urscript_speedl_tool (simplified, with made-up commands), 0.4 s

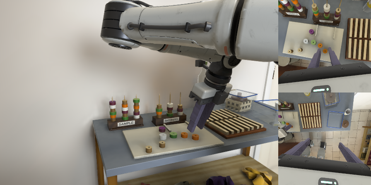R 520 44 651, 0 100 0, 99 0 14, 128. L 190 288 621, -18 94 28, 84 0 54, 34. Base. Camera 343, 0 26 96, 100 1 0

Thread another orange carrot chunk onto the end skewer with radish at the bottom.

right: speedl(in_tool([0.000, 0.000, 0.000, 0.00, 0.00, 0.00]), a=5)
right: rq_move(0)
left: speedl(in_tool([-0.010, 0.001, 0.029, 0.03, 0.01, -0.02]), a=5)
left: rq_move(187)
set_base([0.000, 0.000, 0.000])
